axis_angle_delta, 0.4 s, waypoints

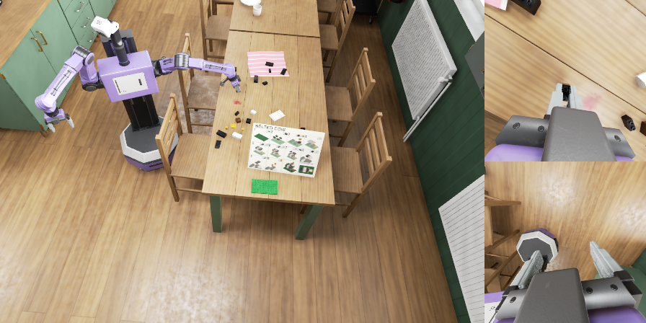R 399 -431 958, 0 0 -100, 0 -100 0, 94. L 275 713 807, 2 35 -94, 100 -6 -1, 14. Base. Camera 1845 95 2431, -50 22 -84, 35 94 4

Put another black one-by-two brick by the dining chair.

right position: 0.0 0.0 0.0; rotation: 0.97 -0.21 -0.12 0.1
left position: 9.2 -8.1 -0.3; rotation: -0.02 -0.03 -1.00 7.9; gripper: 0.0
base: 0.0 0.0 0.0
